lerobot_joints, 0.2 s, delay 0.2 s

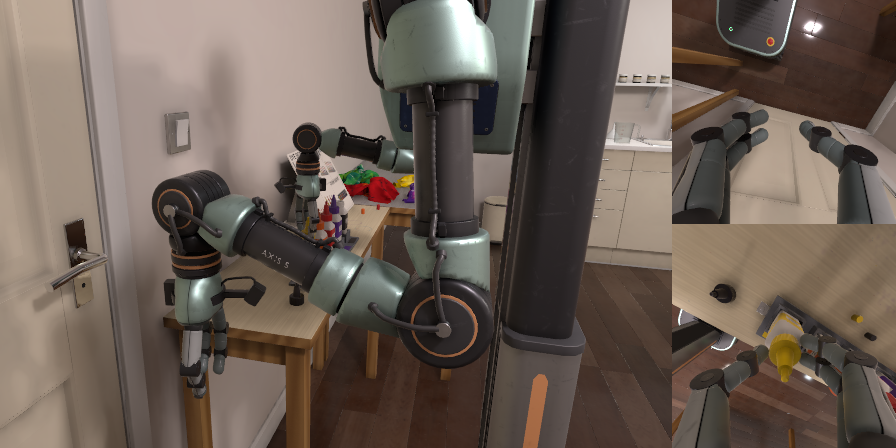R joints -6 37 112 38 -102 68, 382 -378 141, -1 0 -100, 57 -82 0, 33, tips 0 -25 145, 12 25 146, -12 24 146. L joints -13 6 126 6 -112 -74, 328 253 135, -1 0 -100, -22 98 0, 34, tips 0 26 145, 12 -25 146, -12 -25 146. Torso joints 846. Base. Camera 29 759 513, 23 -93 -28, -97 -24 2
{"right_j1.pos": -6.2, "right_j2.pos": 37.3, "right_j3.pos": 112.0, "right_j4.pos": 37.9, "right_j5.pos": -101.6, "right_j6.pos": 68.3, "right_grip.pos": 26, "right_thumb_x.pos": 0.0, "right_thumb_y.pos": -25.5, "right_thumb_z.pos": 145.2, "right_index_x.pos": 11.5, "right_index_y.pos": 25.3, "right_index_z.pos": 146.5, "right_middle_x.pos": -11.5, "right_middle_y.pos": 24.0, "right_middle_z.pos": 146.5, "left_j1.pos": -13.4, "left_j2.pos": 5.7, "left_j3.pos": 125.8, "left_j4.pos": 6.1, "left_j5.pos": -112.4, "left_j6.pos": -73.7, "left_grip.pos": 27, "left_thumb_x.pos": 0.0, "left_thumb_y.pos": 25.8, "left_thumb_z.pos": 145.4, "left_index_x.pos": 11.5, "left_index_y.pos": -24.9, "left_index_z.pos": 146.4, "left_middle_x.pos": -11.5, "left_middle_y.pos": -25.2, "left_middle_z.pos": 146.4, "t1.pos": 845.5, "forward.pos": 0.0, "left.pos": 0.0, "turn_left.pos": 0.0}

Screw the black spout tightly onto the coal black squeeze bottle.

{"right_j1.pos": -3.4, "right_j2.pos": 41.9, "right_j3.pos": 117.0, "right_j4.pos": 44.0, "right_j5.pos": -106.9, "right_j6.pos": 71.6, "right_grip.pos": 36, "right_thumb_x.pos": 0.0, "right_thumb_y.pos": -32.1, "right_thumb_z.pos": 145.1, "right_index_x.pos": 11.5, "right_index_y.pos": 30.4, "right_index_z.pos": 146.5, "right_middle_x.pos": -11.5, "right_middle_y.pos": 31.0, "right_middle_z.pos": 146.4, "left_j1.pos": -13.4, "left_j2.pos": 5.8, "left_j3.pos": 125.9, "left_j4.pos": 6.1, "left_j5.pos": -112.4, "left_j6.pos": -73.7, "left_grip.pos": 27, "left_thumb_x.pos": 0.0, "left_thumb_y.pos": 26.4, "left_thumb_z.pos": 145.3, "left_index_x.pos": 11.5, "left_index_y.pos": -25.0, "left_index_z.pos": 146.3, "left_middle_x.pos": -11.5, "left_middle_y.pos": -25.6, "left_middle_z.pos": 146.2, "t1.pos": 845.5, "forward.pos": 0.0, "left.pos": -0.1, "turn_left.pos": 0.0}
